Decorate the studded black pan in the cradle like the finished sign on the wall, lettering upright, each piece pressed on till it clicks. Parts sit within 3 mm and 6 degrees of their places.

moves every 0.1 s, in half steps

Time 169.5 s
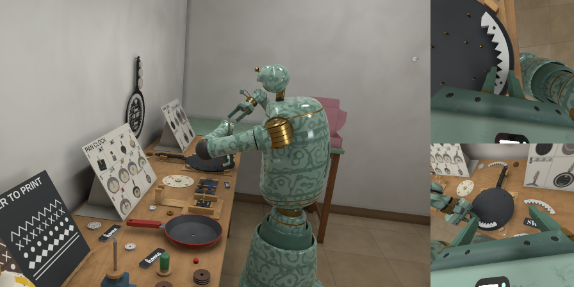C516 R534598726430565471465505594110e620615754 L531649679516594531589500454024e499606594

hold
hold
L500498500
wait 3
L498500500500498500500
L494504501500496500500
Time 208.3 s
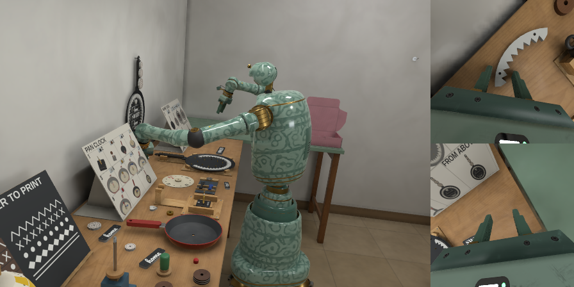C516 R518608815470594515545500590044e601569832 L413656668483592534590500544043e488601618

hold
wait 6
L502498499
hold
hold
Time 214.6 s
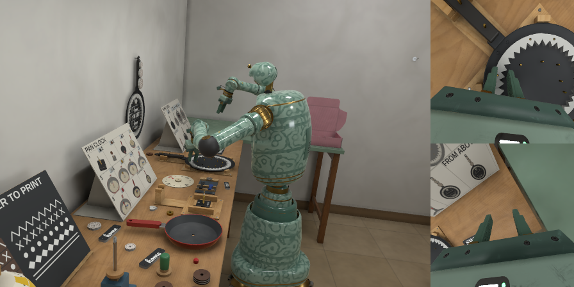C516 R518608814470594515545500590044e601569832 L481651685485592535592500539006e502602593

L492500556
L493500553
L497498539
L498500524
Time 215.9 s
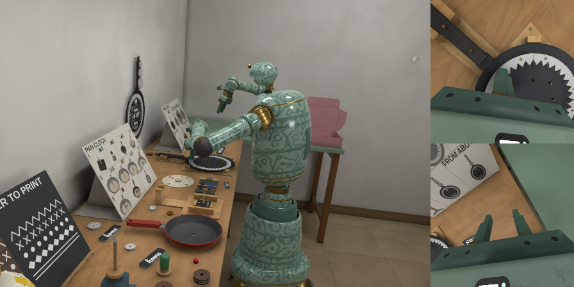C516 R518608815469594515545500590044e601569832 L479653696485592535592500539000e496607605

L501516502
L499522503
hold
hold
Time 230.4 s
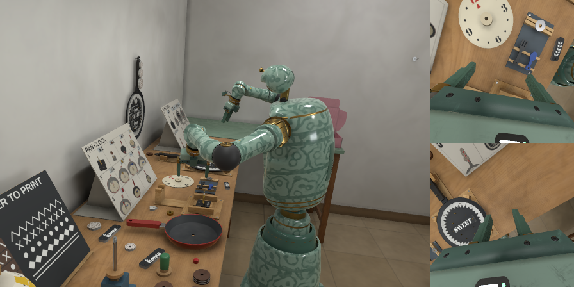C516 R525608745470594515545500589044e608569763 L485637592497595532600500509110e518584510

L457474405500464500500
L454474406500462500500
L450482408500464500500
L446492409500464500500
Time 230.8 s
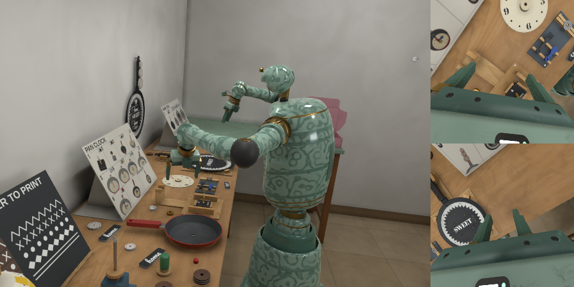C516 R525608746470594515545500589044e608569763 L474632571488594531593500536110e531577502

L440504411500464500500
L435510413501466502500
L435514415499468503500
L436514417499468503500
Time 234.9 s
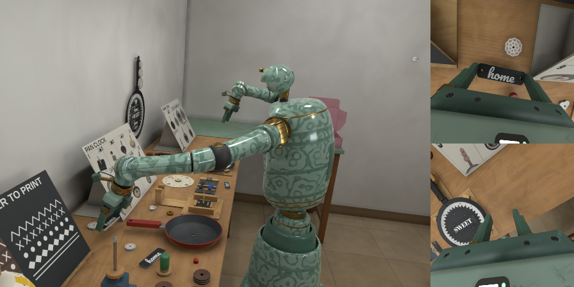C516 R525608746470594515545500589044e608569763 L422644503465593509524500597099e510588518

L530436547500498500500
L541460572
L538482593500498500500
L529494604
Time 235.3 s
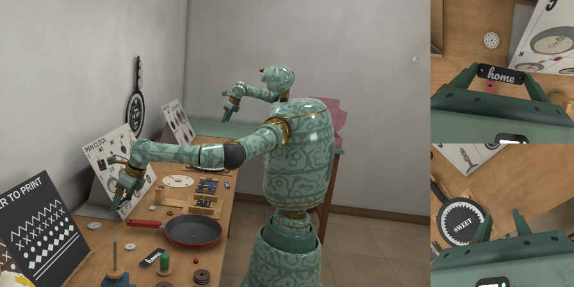C516 R525608745470594515545500589044e608569763 L429637520464593507522501597099e520583509

L522496609
L520500608502498499500
L520502608
L520504608
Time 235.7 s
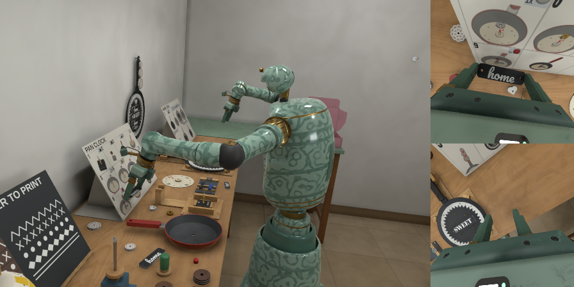C516 R525608745470594515545500589044e608569763 L433637544464593507521500598099e519583509

L520504608500500500500
L517502607500498500500
L515502607
L518502608e457506541
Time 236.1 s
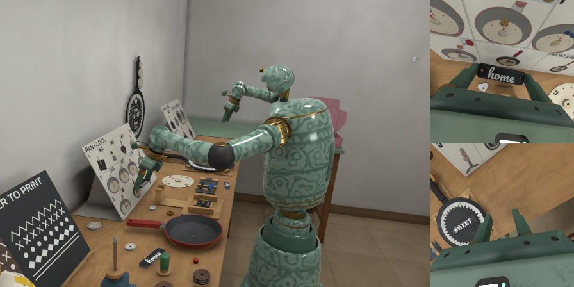C516 R525608745470594515545500589044e608569763 L436638564464593507520501598099e512586515

L519502606502498499500e460508542
L523500604e459512547
L528504602500498500500
L535502602
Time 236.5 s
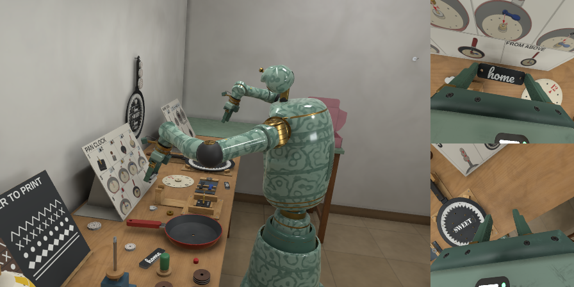C516 R525608746470594515545500589044e608569763 L442639591465593506519500598099e503588526

L538500601
L542500600
L546502598502498499500
L548500598
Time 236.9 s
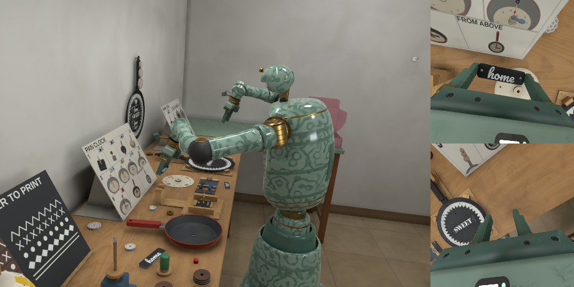C516 R525608746470594515545500589044e608569763 L451639613464593507518500598099e495591539

L550500597500498500500e469494575
L552500596e470482581
L552500596e473474584
L551500594502498499500e479468588
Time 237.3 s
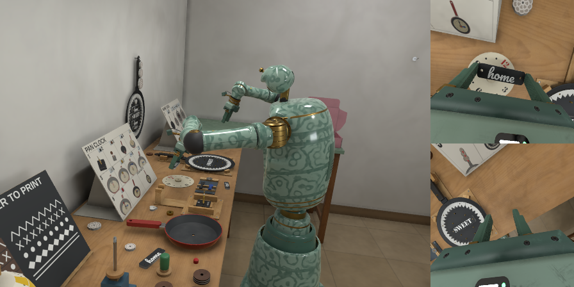C516 R525608746470594515545500589044e608569763 L462640634464593506516500599099e489588557

L551498594e485474595
L553498594e492476596
L553500594500498500500e500480600
L553498594e507478602
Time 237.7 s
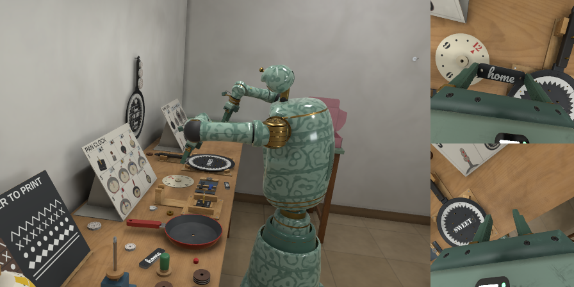C516 R525608746470594515545500589044e608569763 L474640655464593505514500599099e487582578

L555500593e513486602
L553498594
L553498594502498499500
L553502594e538496601
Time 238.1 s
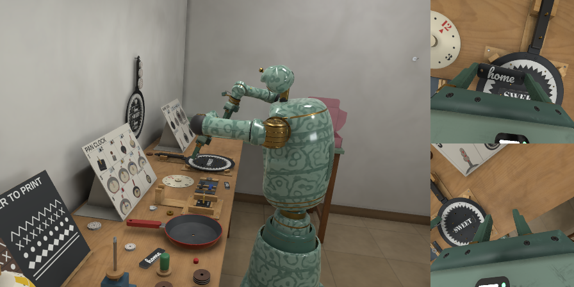C516 R525608746470594515545500589044e608569763 L485640676464593504513500599099e492580600

L550512592500498500500e547496596
L541526579
L532540559
L518540532
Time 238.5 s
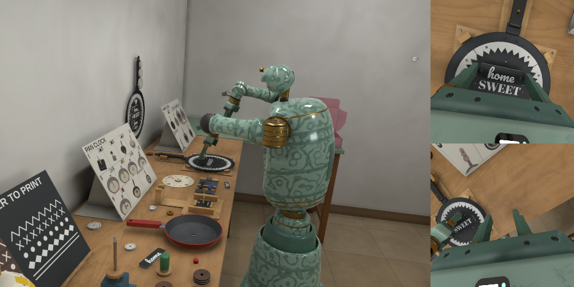C516 R525608746470594515545500589044e608569763 L494646692464593504512501599099e502582618

L506530511
L500516500502500499500
hold
hold
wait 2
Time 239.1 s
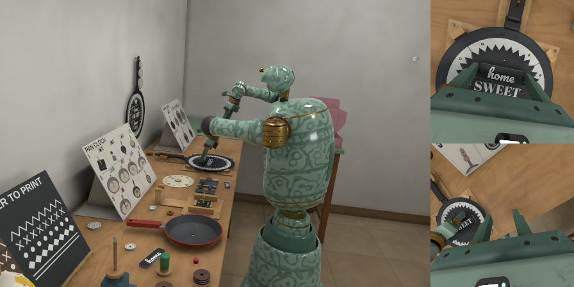C516 R525608746470594515545500589044e608569763 L494649692464593504512500599099e503586620

L504504499500498500490
L506510500
L506514500
L504512499
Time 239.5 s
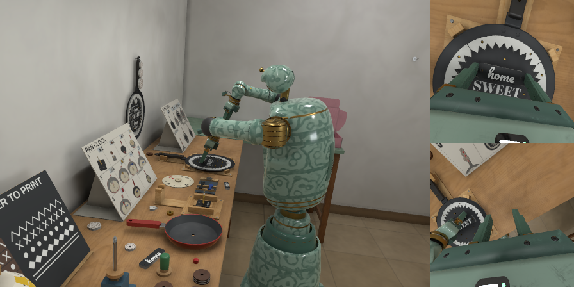C516 R525608746470594515545500589044e608569763 L494652692464593504511500599099e503587620

L502510499
L500508500
L500508500
L499508498
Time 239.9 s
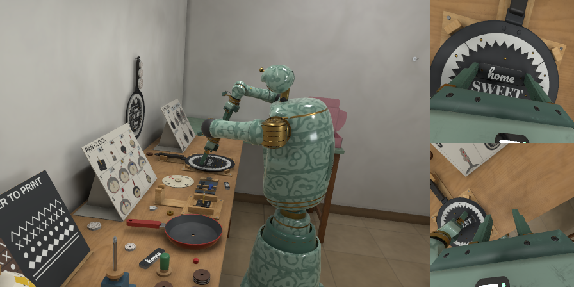C516 R525608746470594515545500589044e608569763 L495654692465593504512500599099e504588620

L499506498
hold
hold
L499506498
L497512499
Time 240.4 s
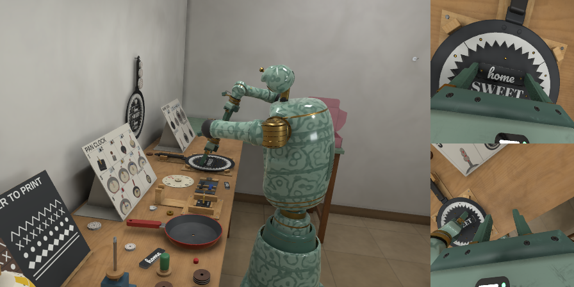C516 R525608746470594515545500589044e608569763 L495654692464593505512500599099e504589620

L497518499
L496524499
hold
L496520499
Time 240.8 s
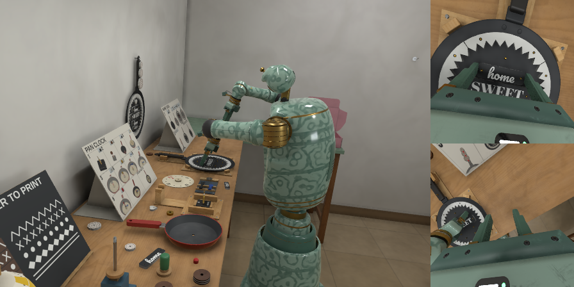C516 R525607745469594515545500589044e608569763 L495655692464593505512500599099e504589620

L497512499
L499502498
L499498498
L499496498
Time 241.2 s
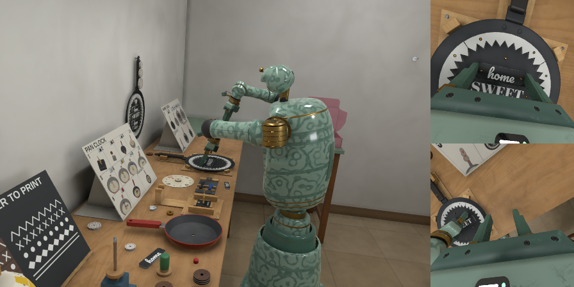C516 R525608746470594515545500589044e608569763 L495655692464593504512500599099e504589620

hold
hold
hold
L500496500500500500511
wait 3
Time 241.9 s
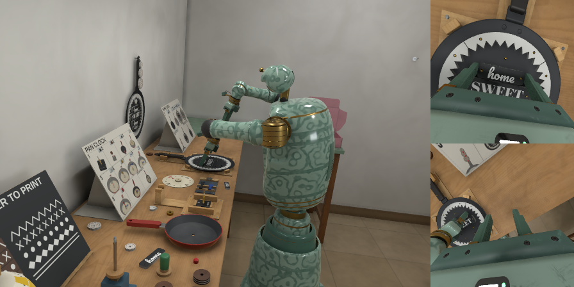C516 R525608746470594515545500589044e608569763 L494654692464593505512500599108e503589620

hold
hold
L502492499
L502480499
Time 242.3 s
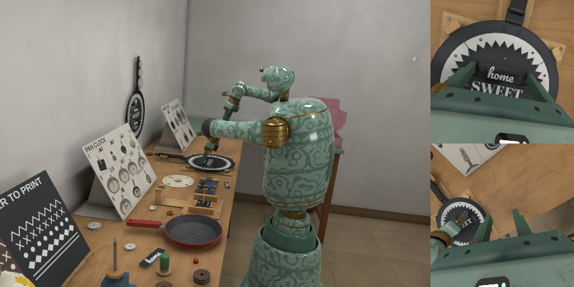C516 R525608746470594515545500589044e608569763 L494653692464593504512500599110e503588620

L500462494
L495442487
L489440470
L479454448
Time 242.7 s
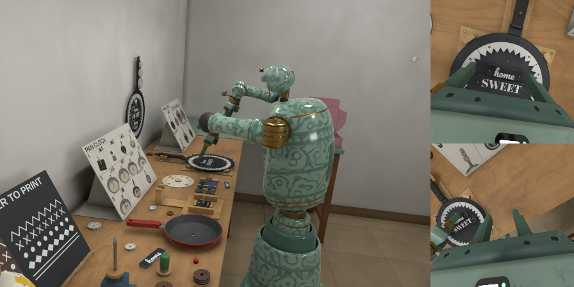C516 R525608746470594515545500589044e608569763 L493642688464593505512500599110e500581616

L474474435
L474488435
L481496447498500501500
L487500464
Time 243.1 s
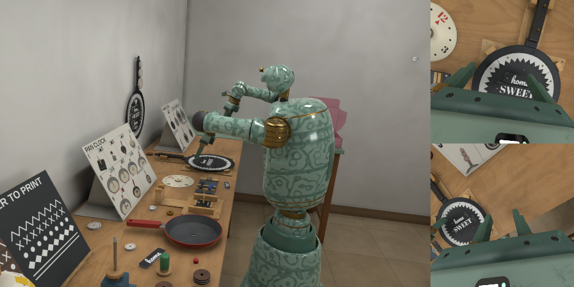C516 R525608745470594515545500589044e608569763 L488639675464593505512500599110e493578604

L493500481
L497500492
hold
hold
B499500501
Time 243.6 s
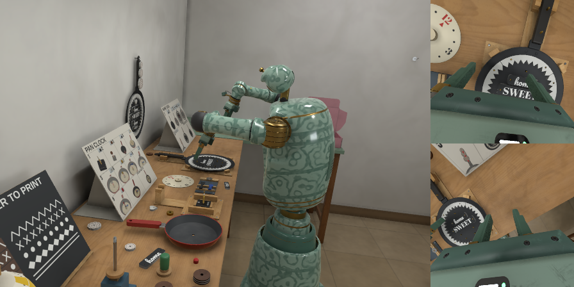C516 R525608746470594515545500589044e608569763 L487640674464593504512500599110e492577602

B495502511
B487506527
B479510544
B473512555
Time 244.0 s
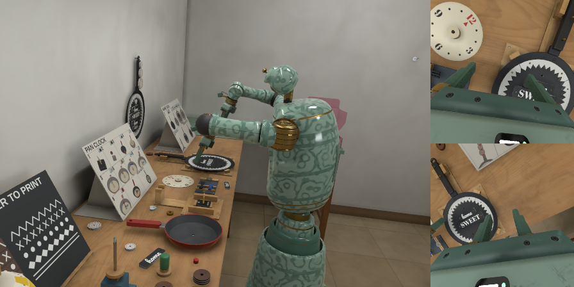C516 R518608731468594512536500593044e601569758 L488640656464593500502501600110e498577589

B472512557
B475511553
B481508541
B489504523
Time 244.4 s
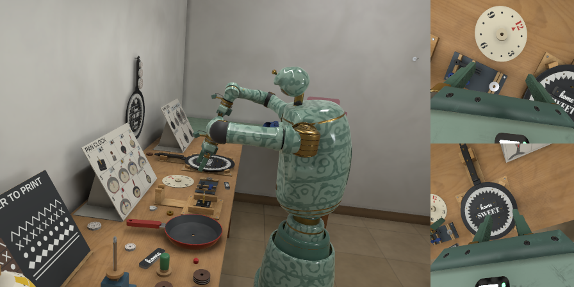C516 R511607709467594508522500598044e588569747 L492639630464593496488500599110e513577563

hold
hold
hold
hold
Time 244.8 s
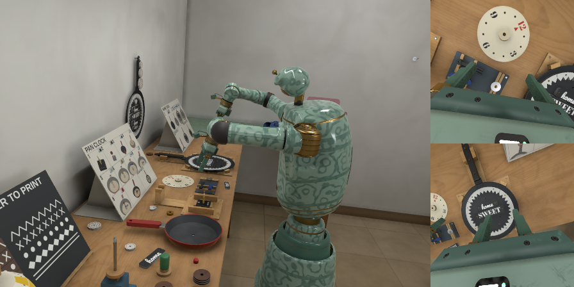C516 R510608709467594507522500598044e587569746 L492640630464593495487500599110e514577561

hold
hold
hold
L498498484500502500500
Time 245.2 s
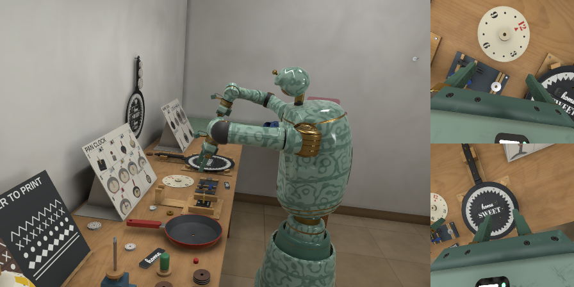C516 R510608709467594507522500598044e587569746 L492640630464593495488500599110e514577561

L494498464500504500500
L489498435500506500500
L485498411500508500500
L482498397500510500500
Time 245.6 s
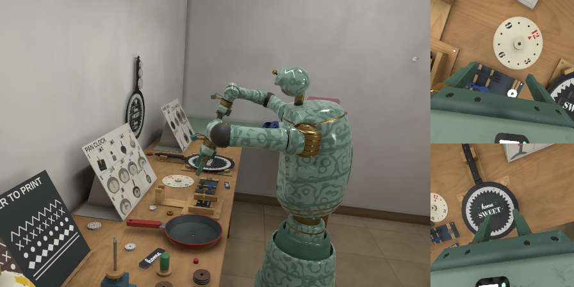C516 R510608709467594507522500598044e587569746 L489639614464593497493500600110e514577547

L481498393500512498500
L481498391500512498500
L481498391500510498500
L481498391500510500500
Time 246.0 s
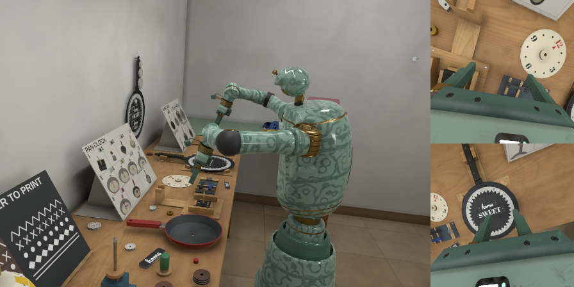C516 R511608709467594507522500598044e587569746 L485639593465594501501500600110e519576523

L481498393498512500500
L481498391498512498500
L481498391500510498500
L481498391500510500500
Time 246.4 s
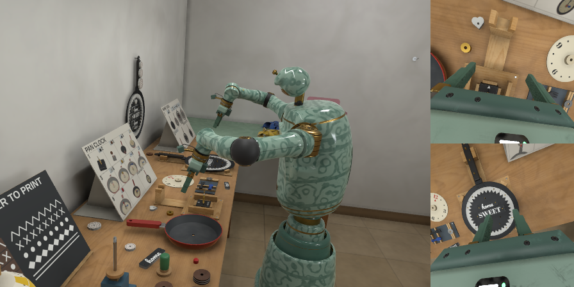C516 R511608709467594507522500598044e587569746 L480639566465594504511500599110e530576503

L481498393500510500500
L481498393498510498500
L481498393498510498500
L479498392500512500500
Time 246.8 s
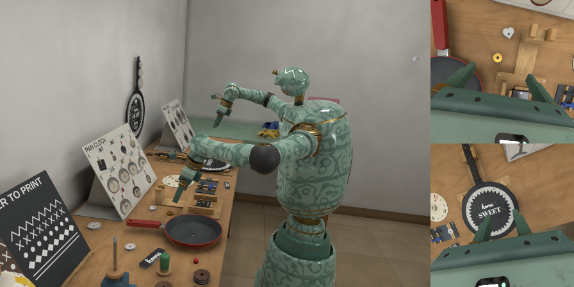C516 R511608709467594507522500598044e587569746 L476639542467594506519500598110e543577489

L481498391500512500500
L481496393500510500500e543496472
L482496395500510500500e536494478
L481498393498512500500
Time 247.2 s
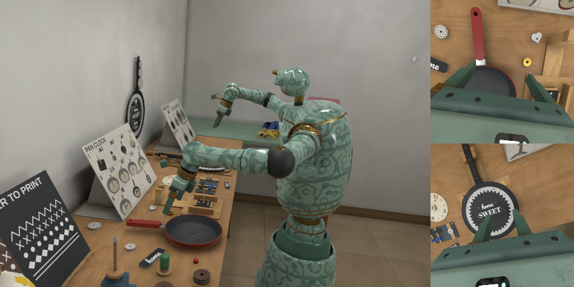C516 R511608709467594507522500598044e587569746 L472638519467594510527500596110e553577483

L481498391498512498500
L481498391500512498500
L479498392500512500500
L481498393500510500500
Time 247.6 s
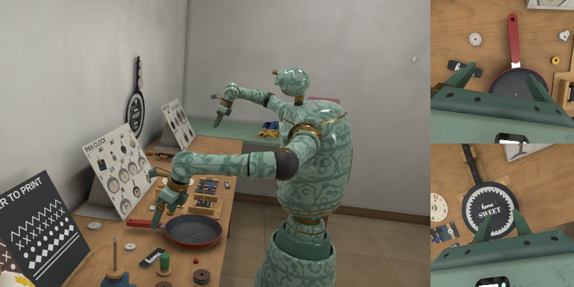C516 R511608709467594507522500598044e587569746 L467638494469594513536499593110e556578481

L482498395498510500500
L483498405498510500500
L486498419498510500500
L490500443
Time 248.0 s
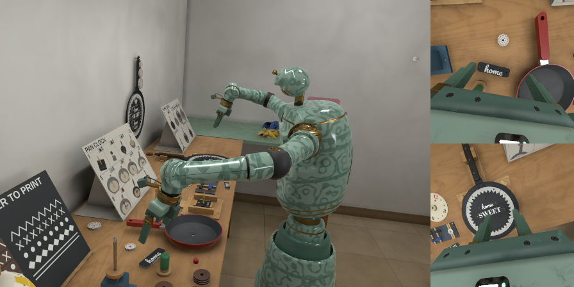C516 R511608709467594507522500598044e587569746 L464638475470594514542500591110e551578484

L493500467498504500500
L496498484
hold
hold
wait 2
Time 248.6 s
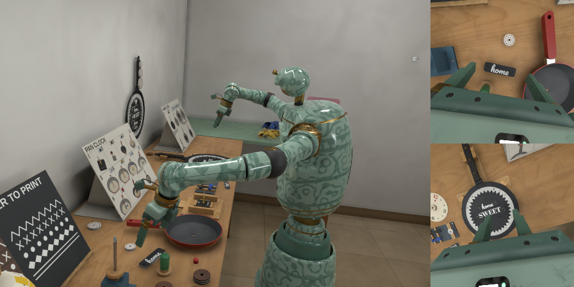C516 R511608709467594507522500598044e587569746 L463638472470594514544500590110e548579486

L502512500500500498500
L502524500
L502534498498500496500
L502540498497500494500
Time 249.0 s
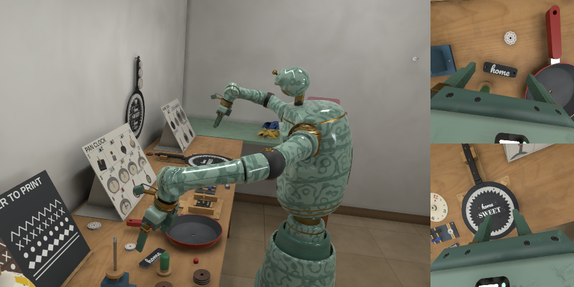C516 R511608709467594507522500598044e587569746 L463642471472595513544500590110e547580487

L504544498497500492500
L504542500497500494500
L504542500497500494500
L502540500498500496500
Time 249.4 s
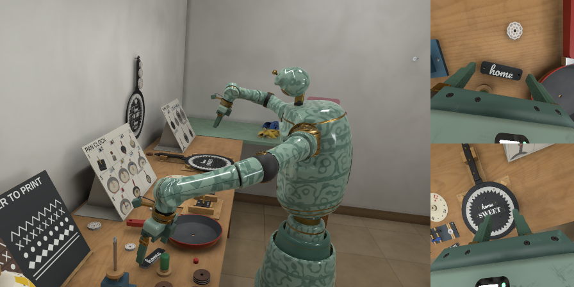C516 R511608709467594507522500598044e587569746 L464652471477597512544499590110e543584490

L502528500498500498500
L500516500
hold
L500500500
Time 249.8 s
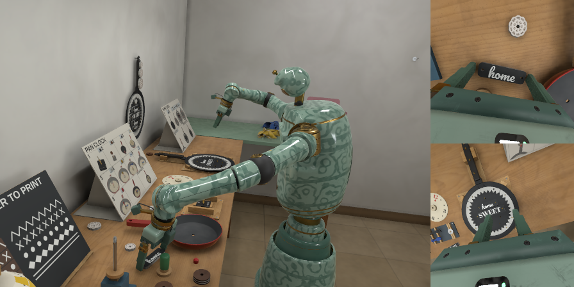C516 R511608709467594507522500598044e587569746 L464657471478597511544500590110e541587492

hold
L502500500
hold
hold
L500498500500500500485
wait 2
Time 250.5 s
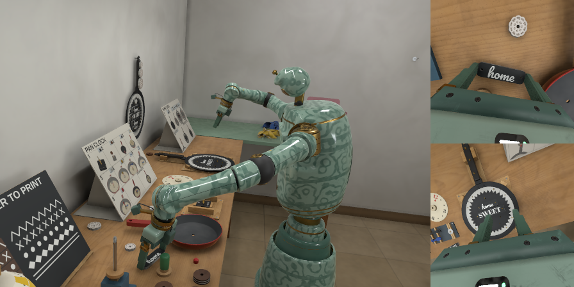C516 R511608709467594507522500598044e587569746 L464657471478597511544500590099e541587492

hold
L502496500
L502486500
L500470500
L498446502
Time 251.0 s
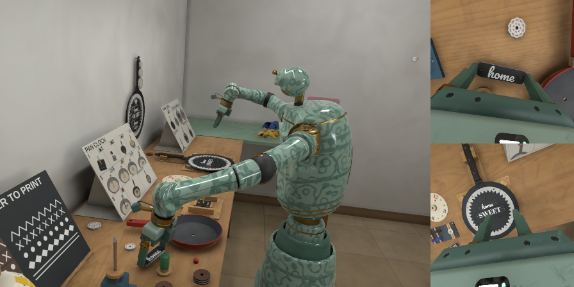C516 R510608709467594507522500598044e587569746 L464654471478597511544500590099e542585491

L499428506
L494418519e505456493
L487420529
L477440551
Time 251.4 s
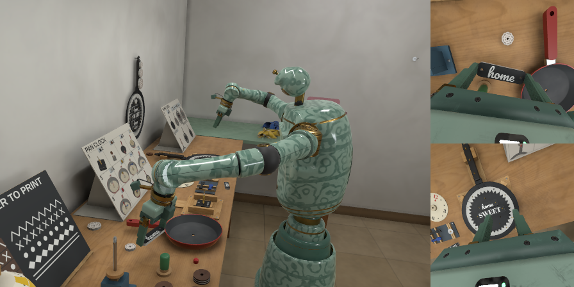C516 R511607709467594507522500598044e587569746 L463639474478597511544500590099e543577489

L470464565
L471484567
L472494561
L480498544
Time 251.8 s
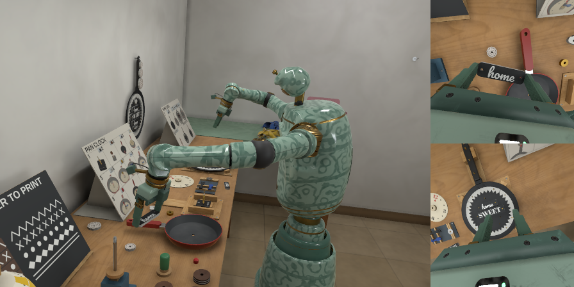C516 R511608709467594507522500598044e587569746 L456632489478597511544500590099e539574493

L488500525
L495500513
hold
L502498500
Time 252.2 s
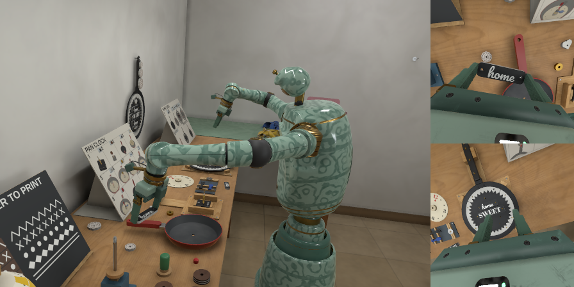C516 R510608709467594507522500598044e587569746 L454632492478597511544500590099e538574494

hold
B500499500
B500492500
B501479500
L500496504498500500500 B501464500
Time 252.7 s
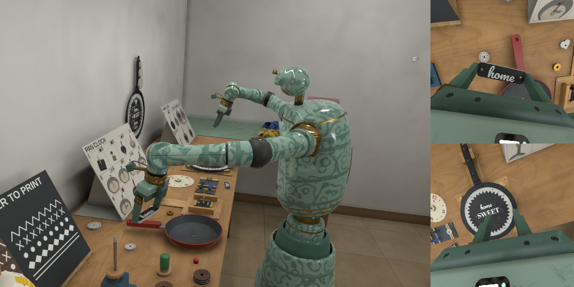C516 R511607712467594508522500598044e588569750 L454633496478597512544499590099e538574498

L501494508 B501453499
B501448499
B501448500
B501451500
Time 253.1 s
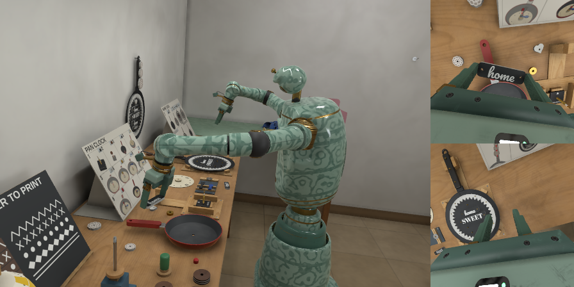C516 R514608735467594507522500598044e590569772 L457632519478597510544500590099e540574520

B501459500
B501472499
B500487499
hold
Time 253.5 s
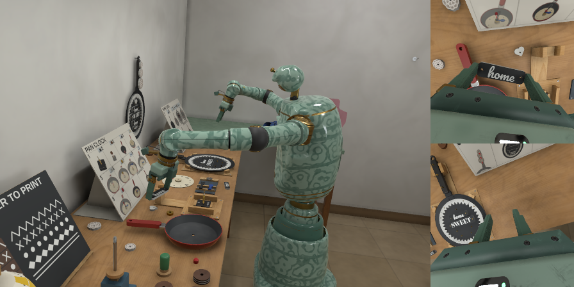C516 R515608749467594507522501598044e592569785 L458632532478597510544501590099e542574533

hold
hold
hold
hold
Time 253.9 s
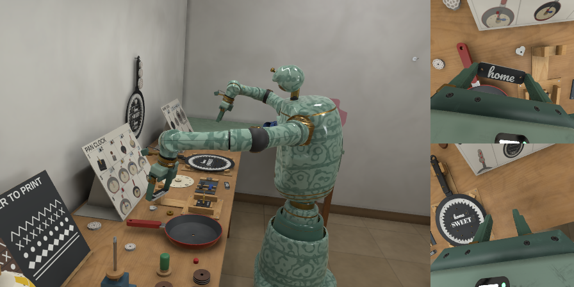C516 R515608748467594507522500598044e592569784 L458632532478597511544500590099e542574533

hold
L505500514
L514500535500498500500
L524500560500496500500
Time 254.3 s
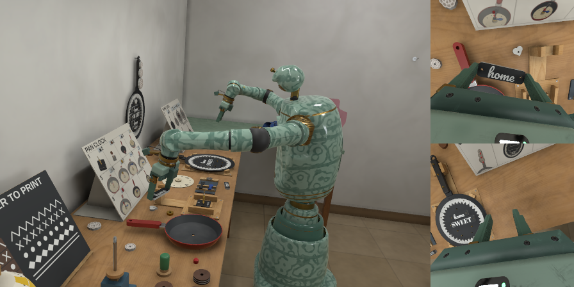C516 R515608748467594507522500598044e592569784 L459633535478597510544500590099e543574531

L533502583500494500500
L536502599500494500500
L537502603500494500500
L537504603502494500500
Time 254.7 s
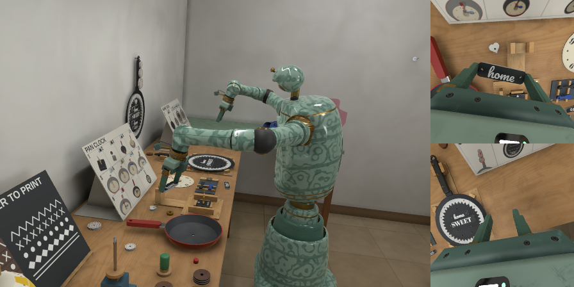C516 R515608748467594507522500598044e592569784 L466633555477597509539501592099e547574528

L537504605502494500500
L539504605500494498500
L539504605500494498500
L537504603502496500500e472492525
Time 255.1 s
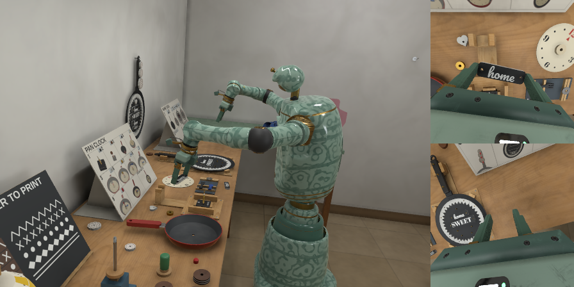C516 R515608748467594507522500598044e592569784 L474634578477597508535501594099e544574531

L537504603502494500500
L537504603500494500500
L539504603500494500500
L539502603502494500500
